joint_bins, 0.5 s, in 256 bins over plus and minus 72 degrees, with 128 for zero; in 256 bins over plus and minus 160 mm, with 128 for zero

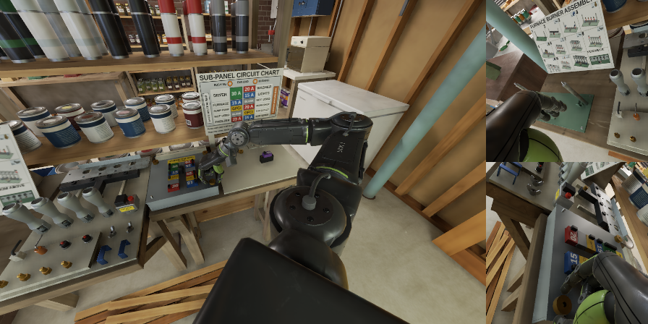R joints 81 100 -89 121 93 -45 -9, 370 -392 910, 1 1 -100, 89 45 1, 15, tips 12 27 124, 19 69 125, 6 44 70, -10 41 62, -22 41 56. L joints 101 30 -68 85 67 -95 49, 574 138 1146, 0 0 -100, -100 0 0, 96, tips 15 12 123, 21 -106 124, 4 -106 125, -13 -107 122, -28 -104 102. Torso joints 381. Base. Head -61 40. Camera 63 -76 1360, 37 -67 -64, -88 -48 0

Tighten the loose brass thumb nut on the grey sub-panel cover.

128 128 128 128 128 128 128 0 131 143 127 128 113 125 128 128 128 128 128 128 128 128 128 128 128 128 128 128 128 128 255 128 128 128 128 128 128 128 128 128 128 128 128 128 128 128 128 128 128 128 128 128
